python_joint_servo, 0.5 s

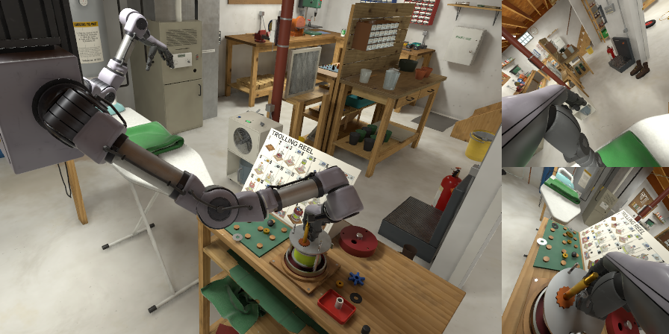R joints 40 40 54 67 -94 -78, 538 -524 130, 0 0 -100, 49 87 0, 11, tips 15 34 124, 22 59 125, 5 60 125, -12 43 55, -28 40 50. L joints 53 27 97 28 -112 3, 592 425 415, 0 0 -100, -100 0 0, 96, tips 15 12 123, 26 -105 124, 5 -106 125, -16 -106 122, -40 -102 103. Torso joints 803. Base. Camera -151 -919 805, 62 60 -51, 73 -68 7
right.servo_j([0.694, 0.692, 0.950, 1.162, -1.636, -1.368])
right.gripper.move(0.011)
right.move_thumb(0.015, 0.034, 0.124)
right.move_index(0.022, 0.059, 0.125)
right.move_middle(0.005, 0.060, 0.125)
right.move_ring(-0.012, 0.043, 0.055)
right.move_little(-0.028, 0.040, 0.050)
left.servo_j([0.924, 0.474, 1.689, 0.493, -1.953, 0.058])
left.gripper.move(0.096)
left.move_thumb(0.015, 0.012, 0.123)
left.move_index(0.026, -0.105, 0.124)
left.move_middle(0.005, -0.106, 0.125)
left.move_ring(-0.016, -0.106, 0.122)
left.move_little(-0.040, -0.102, 0.103)
torso.move(0.803)
base.move(0.000, 0.000, 0.000)

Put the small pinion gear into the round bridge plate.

right.servo_j([0.694, 0.689, 0.947, 1.160, -1.632, -1.371])
right.gripper.move(0.017)
right.move_thumb(0.015, 0.030, 0.124)
right.move_index(0.022, 0.063, 0.125)
right.move_middle(0.005, 0.064, 0.125)
right.move_little(-0.027, 0.040, 0.051)
